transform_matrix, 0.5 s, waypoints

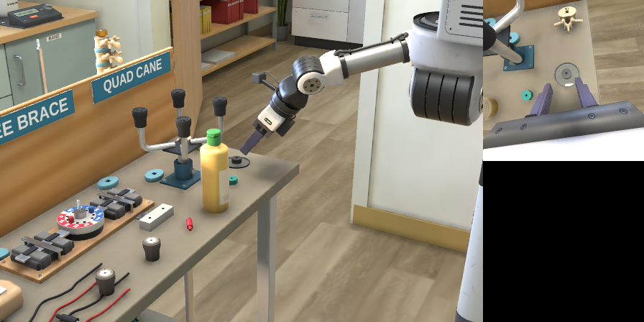R 720 -155 57, 58 13 -80, 21 -98 0, 44. Base. Camera -46 991 641, 52 -75 -41, -82 -57 -1
matrix: 0.784 0.212 0.583 0.720 0.171 -0.977 0.125 -0.155 0.596 0.002 -0.803 0.057; gripper: 0.044
base: 0.000 0.000 0.000

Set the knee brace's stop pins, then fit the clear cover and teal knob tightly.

matrix: 0.778 0.239 0.582 0.757 0.190 -0.971 0.145 -0.154 0.599 -0.002 -0.801 0.020
